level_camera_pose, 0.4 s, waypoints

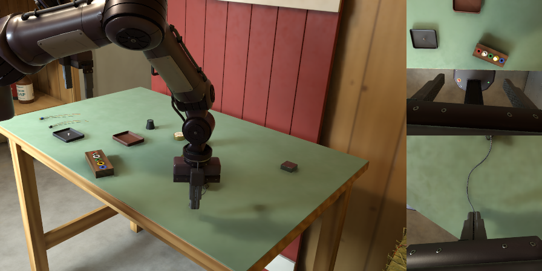R 1 534 818, -1 100 1, 100 1 8, 0. L -355 336 1100, 0 100 0, 71 0 -71, 110. Camera 573, 2 39 92, 100 -4 0
R500634454499600501600501508000 L411584525500600500571500429110

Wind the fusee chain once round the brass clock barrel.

R502639448499600500600501507003
